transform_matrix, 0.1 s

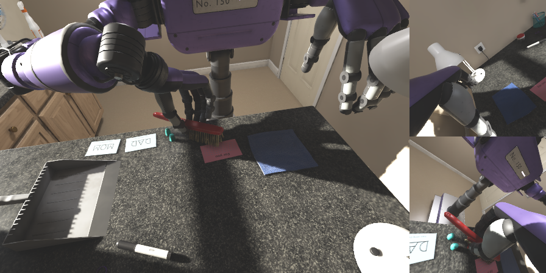R 529 -217 971, 8 14 -99, -83 55 1, 30, tips 25 51 217, 36 107 219, 7 107 220, -22 107 213, -48 106 191. L 644 162 1132, 0 0 -100, -100 0 0, 168, tips 26 19 216, 37 -182 218, 7 -183 219, -22 -184 213, -49 -181 180. Camera 1068 -201 1423, -71 5 -70, 14 99 -7
right matrix: -0.549 -0.832 0.079 0.529 -0.821 0.555 0.137 -0.217 -0.158 0.010 -0.987 0.971; gripper: 0.030; thumb: 0.025 0.051 0.217; index: 0.036 0.107 0.219; middle: 0.007 0.107 0.220; ring: -0.022 0.107 0.213; little: -0.048 0.106 0.191
left matrix: 0.002 -1.000 0.001 0.644 -1.000 -0.002 0.003 0.162 -0.003 -0.001 -1.000 1.132; gripper: 0.168; thumb: 0.026 0.019 0.216; index: 0.037 -0.182 0.218; middle: 0.007 -0.183 0.219; ring: -0.022 -0.184 0.213; little: -0.049 -0.181 0.180

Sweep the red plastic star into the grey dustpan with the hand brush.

right matrix: -0.549 -0.830 0.093 0.539 -0.821 0.557 0.125 -0.223 -0.156 -0.008 -0.988 0.971; gripper: 0.015; thumb: 0.023 0.084 0.207; index: 0.036 0.089 0.214; middle: 0.007 0.099 0.216; ring: -0.021 0.100 0.212; little: -0.048 0.107 0.191
left matrix: 0.001 -1.000 0.001 0.644 -1.000 -0.001 0.002 0.162 -0.002 -0.001 -1.000 1.132
